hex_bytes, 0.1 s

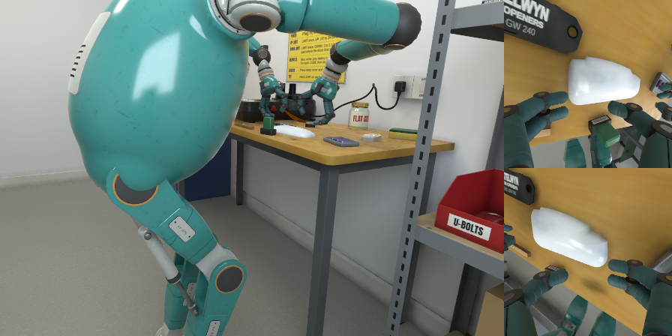R 200 122 1133, -32 91 27, 69 42 -59, 52, tips 0 -35 132, 12 34 133, -12 34 133. L 100 124 1282, 28 91 -31, 58 -42 -70, 52, tips 0 35 132, 12 -34 133, -12 -34 133. Base. Camera 936, 1 26 97, 100 -3 0

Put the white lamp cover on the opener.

800800800800800800951800800800800800800800800800800800800800800800963800800800800800800800800800800800800
